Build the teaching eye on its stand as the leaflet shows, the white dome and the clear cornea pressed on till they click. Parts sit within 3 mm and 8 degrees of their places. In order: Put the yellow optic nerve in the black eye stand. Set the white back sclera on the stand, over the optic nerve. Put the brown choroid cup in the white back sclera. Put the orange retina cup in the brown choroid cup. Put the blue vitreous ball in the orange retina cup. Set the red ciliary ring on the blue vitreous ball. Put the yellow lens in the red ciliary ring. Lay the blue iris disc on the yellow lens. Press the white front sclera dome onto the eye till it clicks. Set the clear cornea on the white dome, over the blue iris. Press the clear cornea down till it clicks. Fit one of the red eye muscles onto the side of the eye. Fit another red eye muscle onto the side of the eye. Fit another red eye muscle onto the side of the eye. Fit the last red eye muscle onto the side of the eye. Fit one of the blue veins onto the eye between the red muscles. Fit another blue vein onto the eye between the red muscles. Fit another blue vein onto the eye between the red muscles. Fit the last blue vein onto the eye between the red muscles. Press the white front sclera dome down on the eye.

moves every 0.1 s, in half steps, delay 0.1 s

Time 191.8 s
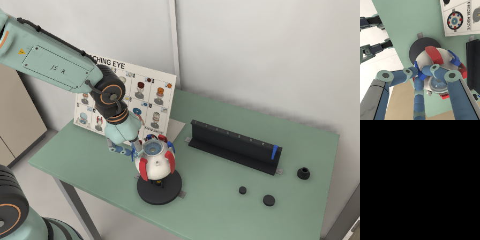C544 R458659389507599509596490526011t500487645i513506646m487505646e405536346

Ri492497496m508498496
Rt500503498i491497496m509498496
R500500500t500503498i490497496
Rm509497496
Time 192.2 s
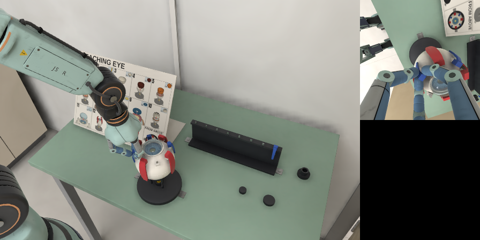C544 R458659389507599509596490526009t500489644i513504645m488504645e405536346

hold
Rm510497496
Rm510498496
Rt500500501i492499496m508499496
R500498500t500499501i493500497m507500497
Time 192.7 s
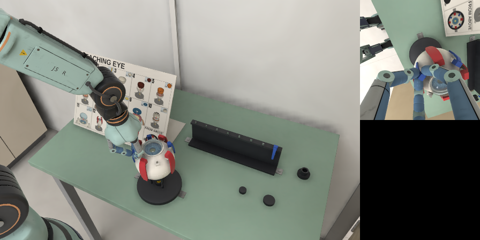C544 R458659389507599509596490526008t500490643i512504645m488504645e405536346

R500494500
R503492502498500506500
R506494502498500515500
R506498502496500514500
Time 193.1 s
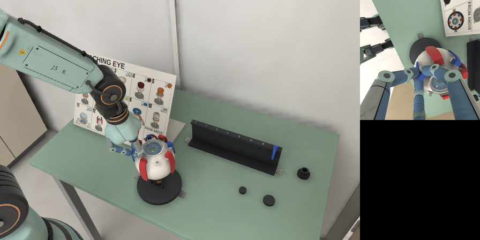C544 R459658389506599509596492526009t500489644i513505645m488504645e405536346

hold
hold
hold
hold
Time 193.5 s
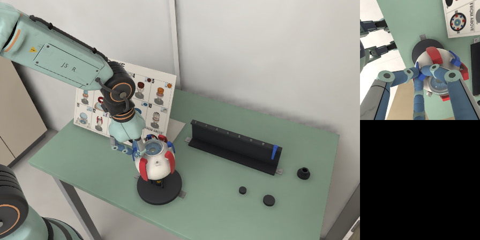C544 R459658390500600507597499526009t500489644i513505645m488504645e408536348

R500502500499500502500
R500504500497500505500
R500506500i492500497
R500508500
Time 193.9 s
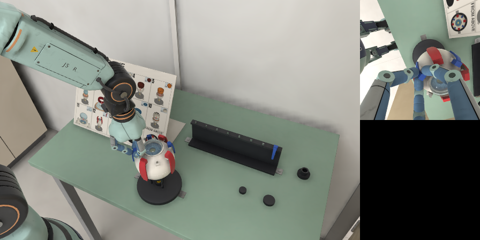C544 R459658389498600506597500526009t500489644i513505645m488504645e409537349

R500508500
R500508500
Ri494499498m506499498
hold
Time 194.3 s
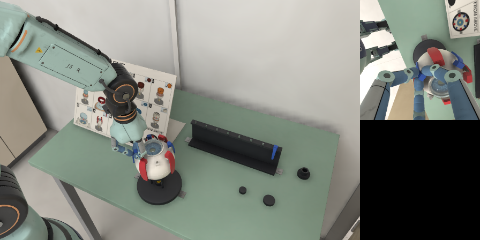C544 R459660389497600506597501526009t500489644i512505645m488505645e410537350

hold
hold
Rt500498501i497500499m503501499
Rt500494501i502503500m498503500
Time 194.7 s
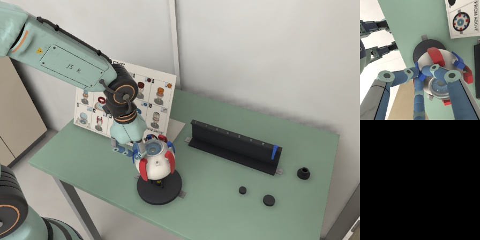C544 R459660389497600506597501526009t500489644i513505646m488505645e410537350

Rt500492502i504504501m496505501
Ri504504501m496505501
Ri503503501m495505502
R501496498i503503501m495505502
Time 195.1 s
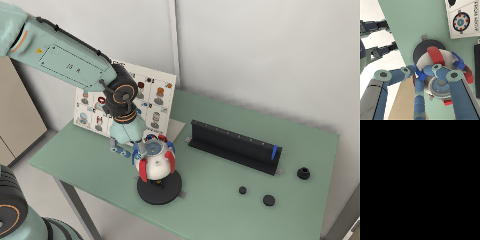C544 R459660389497600506597501526018t500482646i515508646m486507645e410537350

R501482498
R502468501t500498500i504503501m494505502
R502458501501496498500i501501500m498501500
R511456502501494498500m500499500
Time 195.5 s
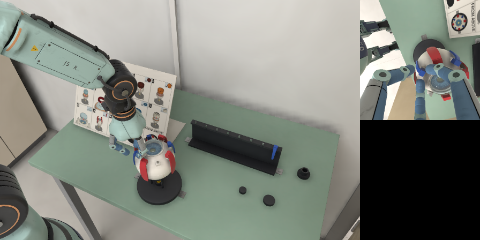C544 R459656389497600506597501526026t500480647i518511647m481512647e408536348

R533466504501492498500m502498499
R560480510504488498500i500499500
R589490513506484494500
R609498514507480493500
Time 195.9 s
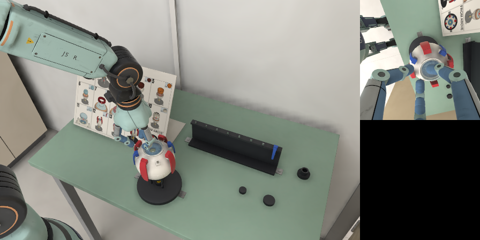C544 R466648391499600508595499532027t500479647i519511647m481511647e407536347

R617504517508476491500
R620512516509472489500
R620522516509470486500
R619530518510470485500
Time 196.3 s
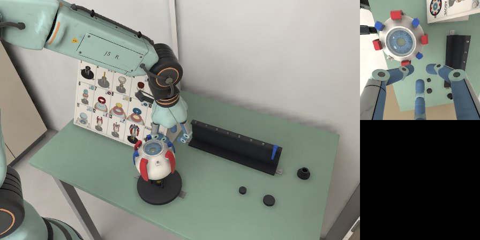C544 R491649394502599514587491548026t500479647i519510647m482511647e423541354

R616534519510470485500
R617536517510470485500
R615534516508470484500
R615534516508472484500
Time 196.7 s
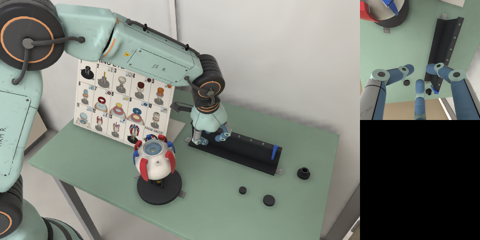C544 R517656398508597522572479566026t500479647i519510647m482511647e442551359

R614536518508474484500
R614536518506476483500
R615536516505478484500
R608534516506482487500
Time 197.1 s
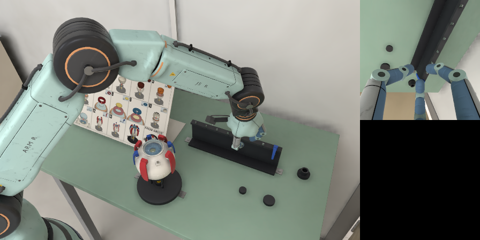C544 R543663402513595529554469578026t500479647i519510647m482511647e460565361

R593530514505486489500
R570524513503492492500
R541524510
R518522505
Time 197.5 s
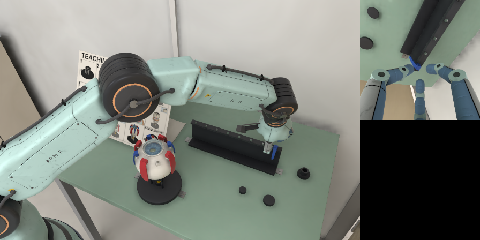C544 R563669405516593533543463582026t500479647i519510647m482511647e474583362

R506512502501500498500
hold
hold
R499512502
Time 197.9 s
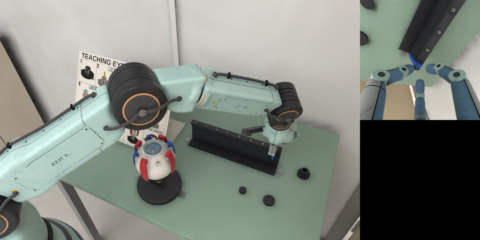C544 R565672406517593533543463582026t500479647i519510647m482511647e476587362

R501526503
R502532501
R500530500
R498522499
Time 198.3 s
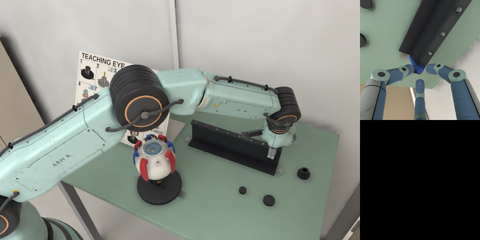C544 R566677406517593533543463582026t500479647i519510647m482511647e477589362

R500514500
R500508500
hold
hold
